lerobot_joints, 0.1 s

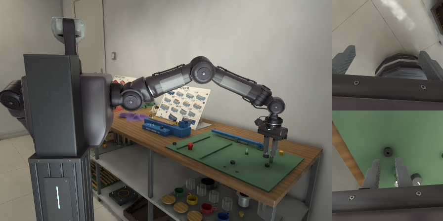R joints 15 117 -90 53 -31 60 -53, 41 -827 841, 0 0 -100, 90 44 0, 26. L joints 23 -5 7 77 -37 -102 32, 554 185 648, 0 0 -100, 0 -100 0, 110. Torso joints 579. Base. Camera -832 -309 1237, 97 -7 -23, -6 -100 2
{"right_j1.pos": 14.7, "right_j2.pos": 116.8, "right_j3.pos": -89.8, "right_j4.pos": 53.0, "right_j5.pos": -30.8, "right_j6.pos": 60.1, "right_j7.pos": -53.1, "right_grip.pos": 23, "left_j1.pos": 23.4, "left_j2.pos": -5.2, "left_j3.pos": 6.9, "left_j4.pos": 77.1, "left_j5.pos": -37.3, "left_j6.pos": -102.3, "left_j7.pos": 32.3, "left_grip.pos": 100, "t1.pos": 578.8, "forward.pos": 0.0, "left.pos": 0.0, "turn_left.pos": 0.0}

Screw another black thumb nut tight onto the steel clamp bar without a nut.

{"right_j1.pos": 16.0, "right_j2.pos": 115.7, "right_j3.pos": -90.7, "right_j4.pos": 53.1, "right_j5.pos": -30.4, "right_j6.pos": 58.7, "right_j7.pos": -52.8, "right_grip.pos": 30, "left_j1.pos": 23.4, "left_j2.pos": -5.2, "left_j3.pos": 6.9, "left_j4.pos": 77.1, "left_j5.pos": -37.3, "left_j6.pos": -102.3, "left_j7.pos": 32.3, "left_grip.pos": 100, "t1.pos": 578.8, "forward.pos": 0.0, "left.pos": 0.0, "turn_left.pos": 0.0}
